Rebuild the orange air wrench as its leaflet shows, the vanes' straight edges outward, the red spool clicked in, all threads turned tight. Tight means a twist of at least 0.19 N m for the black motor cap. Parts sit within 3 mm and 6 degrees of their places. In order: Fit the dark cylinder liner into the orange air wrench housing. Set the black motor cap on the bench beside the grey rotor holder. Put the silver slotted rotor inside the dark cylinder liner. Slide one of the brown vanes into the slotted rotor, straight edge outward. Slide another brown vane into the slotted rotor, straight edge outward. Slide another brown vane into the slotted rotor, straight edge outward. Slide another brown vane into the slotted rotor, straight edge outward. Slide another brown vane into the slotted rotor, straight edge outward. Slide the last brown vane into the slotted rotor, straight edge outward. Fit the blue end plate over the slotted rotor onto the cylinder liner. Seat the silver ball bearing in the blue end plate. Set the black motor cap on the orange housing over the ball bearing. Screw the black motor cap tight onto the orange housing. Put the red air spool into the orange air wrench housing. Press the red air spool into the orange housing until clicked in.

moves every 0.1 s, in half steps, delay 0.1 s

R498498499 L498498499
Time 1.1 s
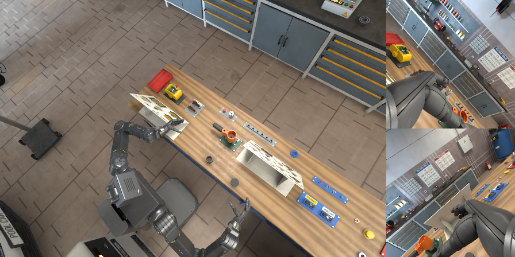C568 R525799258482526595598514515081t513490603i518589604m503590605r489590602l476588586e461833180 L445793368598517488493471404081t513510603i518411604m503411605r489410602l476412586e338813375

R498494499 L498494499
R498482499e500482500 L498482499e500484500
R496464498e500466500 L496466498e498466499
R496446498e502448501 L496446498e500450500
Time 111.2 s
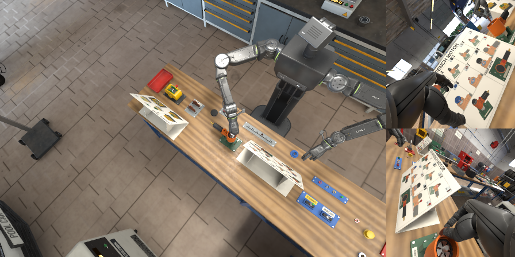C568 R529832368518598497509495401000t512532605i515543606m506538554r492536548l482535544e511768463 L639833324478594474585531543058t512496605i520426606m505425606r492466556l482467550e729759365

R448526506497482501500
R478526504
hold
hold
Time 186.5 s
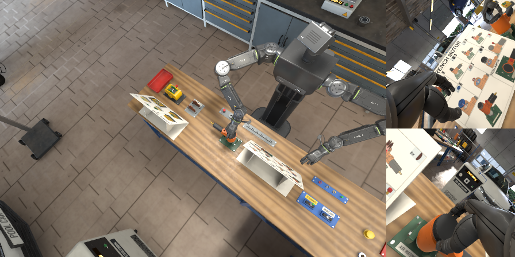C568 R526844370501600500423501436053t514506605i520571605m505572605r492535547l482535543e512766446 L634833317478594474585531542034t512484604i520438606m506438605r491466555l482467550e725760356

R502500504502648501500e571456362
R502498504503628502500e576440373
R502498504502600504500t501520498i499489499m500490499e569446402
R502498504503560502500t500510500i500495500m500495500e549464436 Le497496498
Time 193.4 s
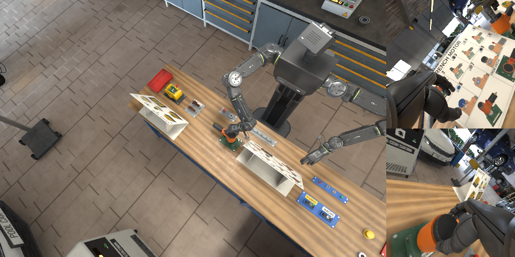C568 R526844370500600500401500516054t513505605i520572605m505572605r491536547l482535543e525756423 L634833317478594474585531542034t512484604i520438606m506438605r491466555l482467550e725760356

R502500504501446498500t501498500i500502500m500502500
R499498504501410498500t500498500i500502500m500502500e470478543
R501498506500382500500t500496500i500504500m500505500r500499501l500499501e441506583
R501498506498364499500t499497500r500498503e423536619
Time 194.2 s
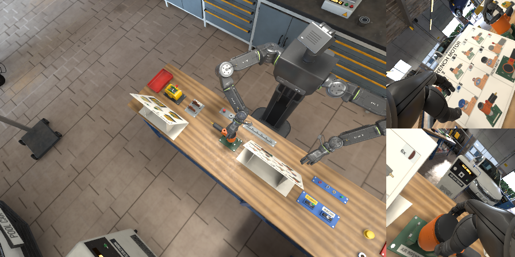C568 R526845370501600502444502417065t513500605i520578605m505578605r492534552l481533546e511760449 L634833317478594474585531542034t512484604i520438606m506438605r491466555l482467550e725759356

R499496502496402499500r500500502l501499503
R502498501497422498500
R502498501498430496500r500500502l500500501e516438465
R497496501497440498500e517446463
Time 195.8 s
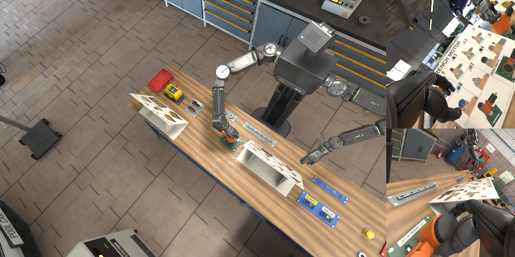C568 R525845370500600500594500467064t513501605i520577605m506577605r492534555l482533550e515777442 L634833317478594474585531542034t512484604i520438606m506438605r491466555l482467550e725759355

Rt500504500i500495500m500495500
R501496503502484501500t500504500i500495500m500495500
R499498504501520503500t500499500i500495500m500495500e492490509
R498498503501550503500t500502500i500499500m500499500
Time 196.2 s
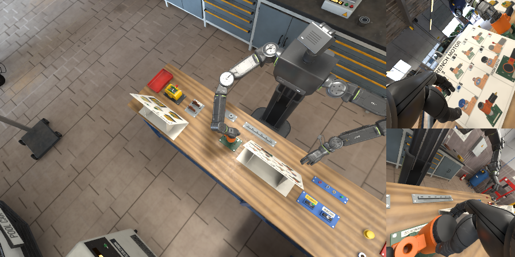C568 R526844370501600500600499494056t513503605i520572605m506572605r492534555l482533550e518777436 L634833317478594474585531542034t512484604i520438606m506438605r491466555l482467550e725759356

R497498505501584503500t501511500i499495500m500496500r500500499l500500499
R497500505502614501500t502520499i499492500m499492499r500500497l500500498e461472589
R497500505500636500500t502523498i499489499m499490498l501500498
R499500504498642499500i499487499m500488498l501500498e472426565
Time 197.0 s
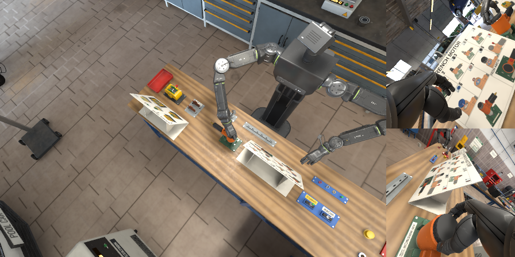C568 R526844370500600501541501409053t512506605i521571605m506571605r492534551l483533547e510760452 L634833317478594474585531542034t512484604i520438606m506438605r491466555l482467550e725759356

R502500504500532500500t503521498r500500498l500500498
R501500503500530500500e523434453
R501498506502530501500e524438456
R501498506500530500500t504522498i498488499r500501498l500501499e516464472
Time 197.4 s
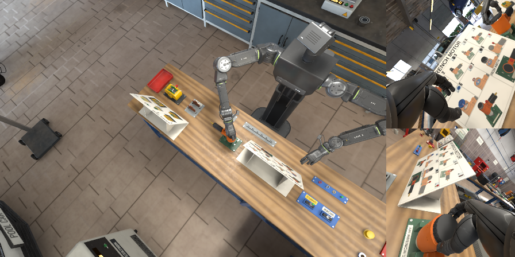C568 R526844369500600500523500403053t512506605i521571605m506571605r492533549l482533545e513750446 L634833317478594474585531542034t512484604i520438606m506438605r491466555l482467550e725759356

R504500505501530498500
R504500505501540498500e478550541
R503502507501574498500e471592555
R498500506500610500500
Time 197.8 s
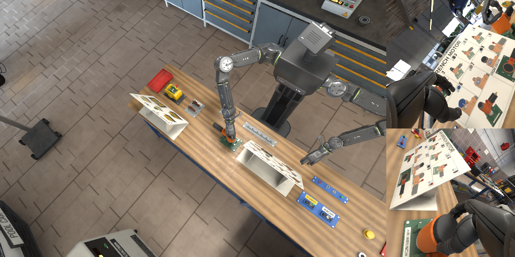C568 R526844370501600501504501400053t510506605i520571605m505571605r492534548l482534544e511754450 L634833317478594474585531542034t512484604i520438606m506438605r491466555l482467550e725759355

R497500505499636502500e496592502
R498500503498648503500t507520498r499501499l500501499e513566458
R501500503499650502500e527538422
R502500504502650501500e543502390
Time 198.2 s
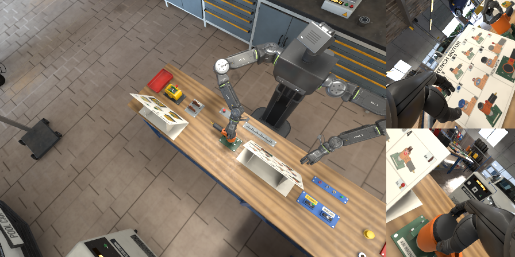C568 R526844370501600500437501423053t513506605i520572605m505571605r492535547l482534543e512766447 L634833317478594474585531542034t512484604i520438606m506438605r491466555l482467550e725759356

R502500504502648501500e559472369
R502500504503638502500t502521498r500501500e576444365
R503500502503612502500e573446388
R503498502502578501500e557458423
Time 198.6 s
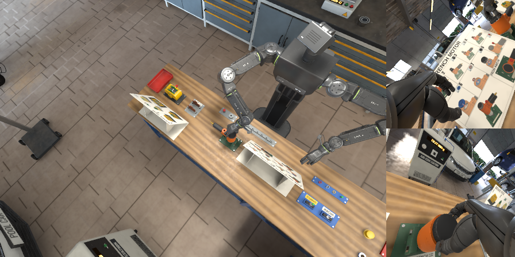C568 R526845370501600499400501492053t513506605i520571605m506571605r491535547l482535543e521760428 L634833317478594474585531542034t512484604i520438606m506438605r491466555l482467550e725759355

R502498504502544501500
hold
hold
hold
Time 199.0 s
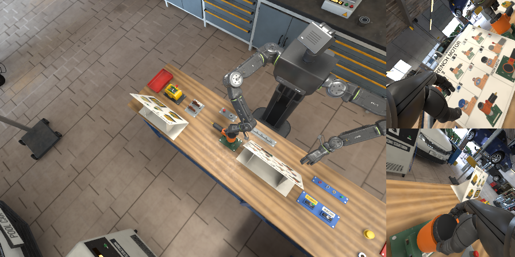C568 R526844370500600500402500518053t513506605i520571605m505571605r491536547l482535543e526757423 L634833317478594474585531542034t512484604i520438606m506438605r491466555l482467550e725759356

hold
hold
R503500502500498500500t501514499i499492500m500492499
R503500502500490500500t500503500i500498500m500498500e505486496
R501500503500468500500t500499500i500501500m500501500e506468499
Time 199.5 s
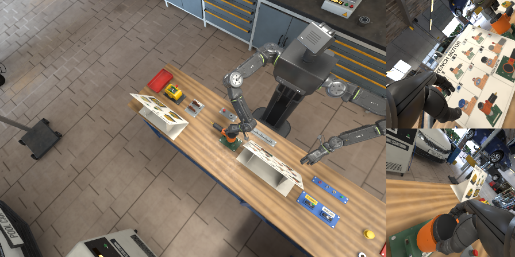C568 R526844370500600500402500517054t513506605i520572605m505572605r491536547l482535543e526757423 L634833317478594474585531542034t512484604i520438606m506438605r491466555l482467550e725759356

R501500503500442500500t500498500i500501500m500501500
R501500503500408500500t500498500i500501500m500501500e469478544
R501500503499382497500t500497500i500502500m501502500e440504585
R502498504499364497500t500496500i500504500m501505500r500500501l500500501e420534622
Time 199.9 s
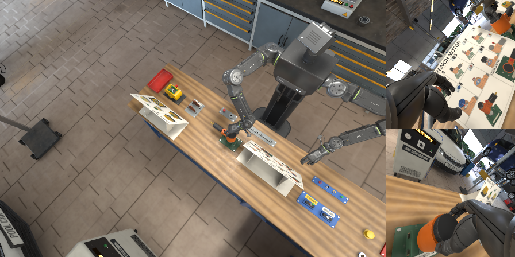C568 R526845369500600501403500474059t513503605i520574605m505574605r491536547l482535543e522752428 L634833317478594474585531542034t512484604i520438606m506438605r491466555l482467550e725759356

R500498507498356499500m500505500r500497503l501498502e419560643
R497498508497354501500t499499500m500504500r500498505l500498504e435560637
R494498506496358499500m500501500r500499503l500499503e457540610
R495498504496380499500m500499500r500500502l500500502e476518573
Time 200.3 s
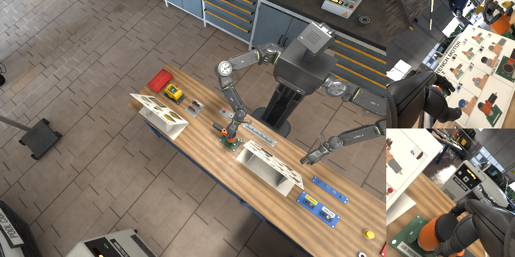C568 R526845370500600502452502412066t513501605i520578605m506579605r491534551l482533546e511760449 L634833317478594474585531542034t512484604i520438606m506438605r491466555l482467550e725759356

R497496501496402499500r500500502l501500501
R500498500497420498500l501500501
R502498501497428498500r500500502l500500501e516438465
R497496501498440499500r500500502l500500501e518444462
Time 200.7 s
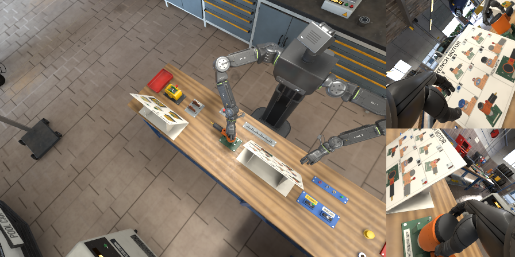C568 R527845370501600502503502400065t512501605i520578605m505578605r491534553l482533548e511756451 L634833317478594474585531542034t512484604i520438606m506438605r491466555l482467550e725759356

R496494499497450501500l500500501
R496496499497456501500r500500502l500500501
R498498503497458501500l500500501
R498498506498458499500l500500501
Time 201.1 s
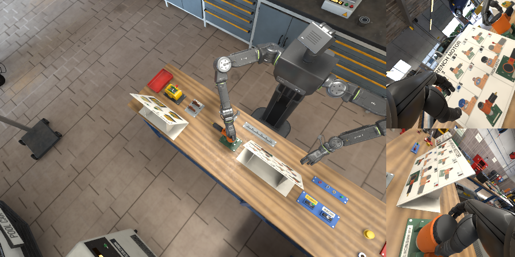C568 R526845369500600501527501404065t512501605i520578605m505578605r492534555l482533549e511755450 L634833317478594474585531542034t512484604i520438606m506438605r491466555l482467550e725759356

R498498506498458499500
R502498504498456499500l501500501
R501500503500434500500e505554492
R501500503500402500500
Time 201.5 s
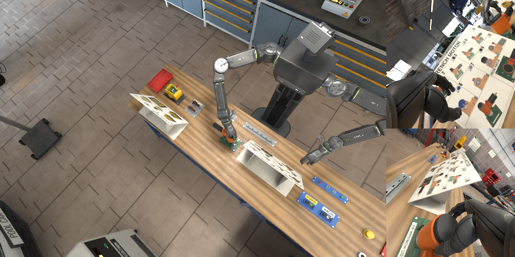C568 R526845370500600501554501416065t512501605i520578605m505578605r492534556l482533550e510768455 L634833317478594474585531542034t512484604i520438606m506438605r491466555l482467550e725759356

R502500501498374499500
R503498502498360499500i500499500m500499500e541546400
R503498502497376498500t500503500i500495500m500495500
R503496502498406499500
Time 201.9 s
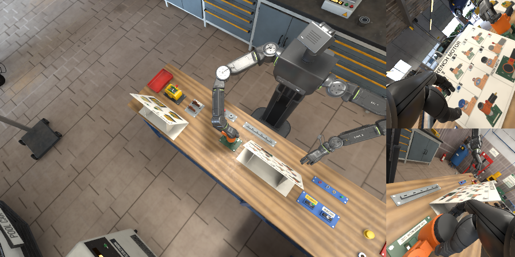C568 R526845370500600500596500472063t512501605i520577605m505577605r492534556l482533550e515776442 L634833317478594474585531542034t512484604i520438606m506438605r491466555l482467550e725759356

R503498502500446500500t500503500i500495500m500495500
R501498503502480501500t500503500i500495500m500495500
R499500504502514501500t500503500i500495500m500495500
R498500503502542501500t500499500i500499500m500495500e484490532
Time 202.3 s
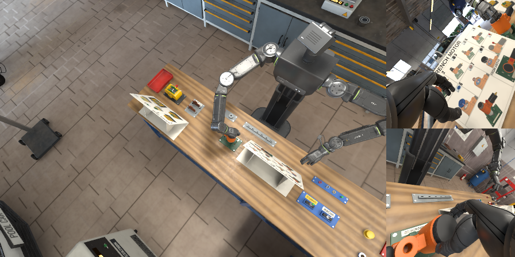C568 R526844370501600500600499492056t512503605i520571605m505571605r492534556l482533550e518777437 L634833317478594474585531542034t512484604i520438606m506438605r491466555l482467550e725759356

R498500503502576501500t500507500i500497500m500497499r500500499
R497500505502604501500t502517500i499492500m500493499r500500498l500500498
R497500505499626502500t503527497i499487499m499488498r500500497e461464589
R497500505499636502500t503526497m499487498
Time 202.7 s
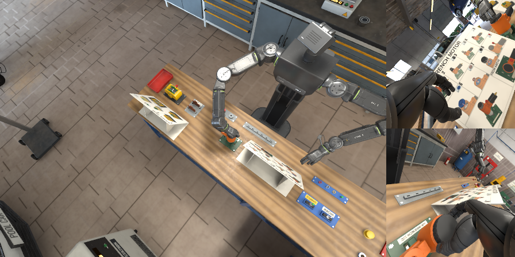C568 R526845370499600501584501445053t512505605i520571605m506572605r492534554l482533549e512774448 L634833317478594474585531542034t512484604i520438606m506438605r491466555l482467550e725759356

R499500504498618499500t503526496i499486498m499485497r500500498l501500498
R499500504497590498500r500500498e489434517
R501500503497562498500r500500498l501500498
R501500503498550499500t504525497i498486499r500500498l500500498
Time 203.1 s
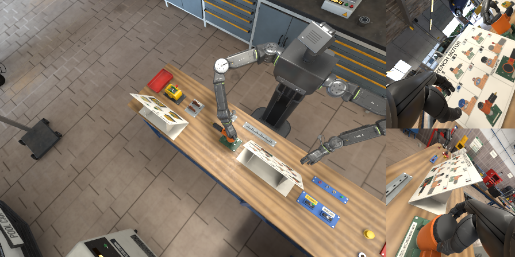C568 R526845369500600500540500409052t512506605i521571605m506571605r492533552l483533547e510763454 L634833317478594474585531542034t512484604i520438606m506438605r491466555l482467550e725759355

R501500503500544500500
R501498506500544500500m499487498r500500498l500500498e522424452
R505500508503548499500
R505500508501564498500
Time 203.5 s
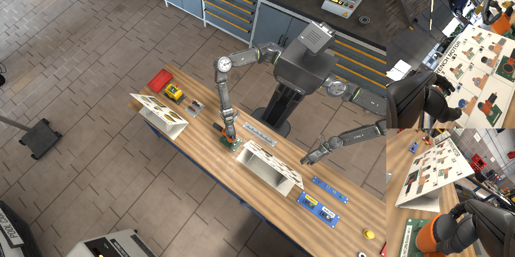C568 R526845369500600501516501401053t512506605i520571605m505571605r492533549l482533544e512752448 L634833317478594474585531542034t512484604i520438606m506438605r491466555l482467550e725759355

R501500506501582498500r500501498l500501499e479580546
R497500505499604502500
R497500505499620502500t508525496e502570494
R499500504499632502500e513552458
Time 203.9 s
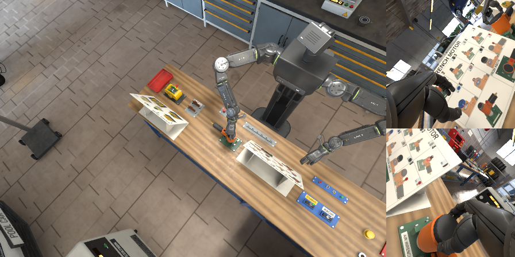C568 R526845370500600501474501403052t512506605i520571606m505571605r492534548l482534543e510762454 L634833317478594474585531542034t512484604i520438606m506438605r491466555l482467550e725759356

R501500503500638500500e525530425
R502500504500634500500t502524497i499485498r500501499l500501499e534504403
R502500504502622501500e543480394
R502500504502606501500e545466398
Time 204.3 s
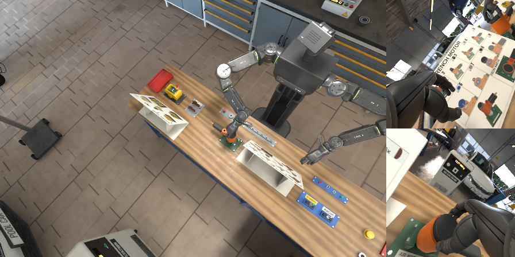C568 R526845370501600499411500454052t513506605i520571605m505571605r492535547l482535543e514767441 L634833317478594474585531542034t512484604i520438606m506438605r491466555l482467550e725759356

R502500504503592499500e548462412
R504500505503578499500t504526496r499501500e547460423
R503500507503566499500e546462432
R503500507503554499500e539472447
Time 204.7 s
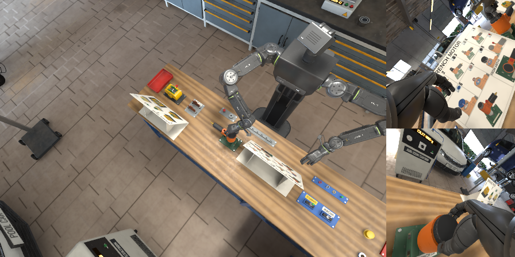C568 R526845369500600499400500499052t510506604i521570605m506571605r491536547l482535542e521760428 L634833317478594474585531542034t512484604i520438606m506438605r491466555l482467550e725760356

R503500507501542498500t508526497r500501500e531482460
R504500505501530498500
Rt510526497
hold
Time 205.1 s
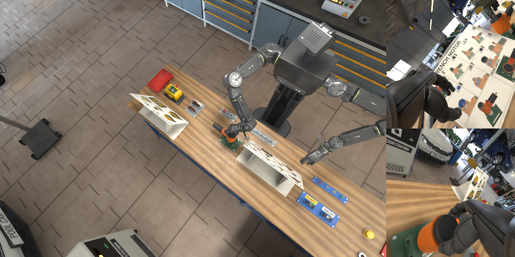C568 R525845369499600500401499516052t509506604i521570605m506571605r491536547l482535542e525758423 L634833317478594474585531542034t512484604i520438606m506438605r491466555l482467550e725759356

Rt511526497i497487499
hold
Rt512526497
Rt509519498i498489499m499489498
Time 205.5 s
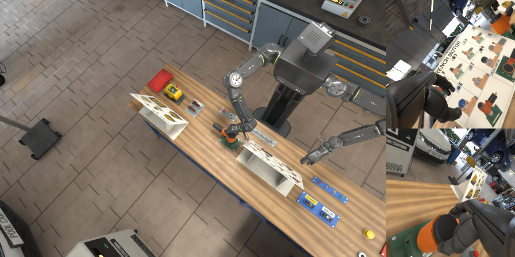C568 R526845369499600500402499518052t510506605i521571605m506571605r491536547l482535542e525758423 L634833317478594474585531542034t512484604i520438606m506438605r491466555l482467550e725759356

R502498504t502506500i499496500m500496500e506492494
Rt499499500i501500500m500501500e508488491
R502496504t499499500i500501500
R502492504t500498500i500501500m500502500e510480492
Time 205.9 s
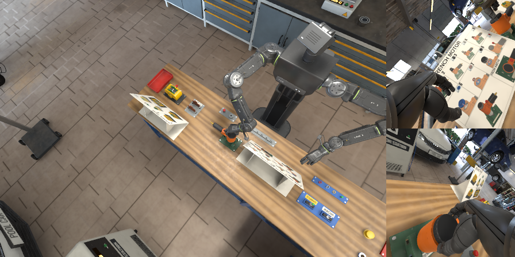C568 R526844370500600500402500518056t510504605i521573605m506573605r491536547l482535542e526756422 L634833317478594474585531542034t512484604i520438606m506438605r491466555l482467550e725759356

R501482506t500498500i499502500m500502500
R499472504t500495500i499506500m500505500r500499501l500499501
R499476504t501496500i499506500m500505500r500500503l501498502
Rt502498500m500503500r500499504l500499503
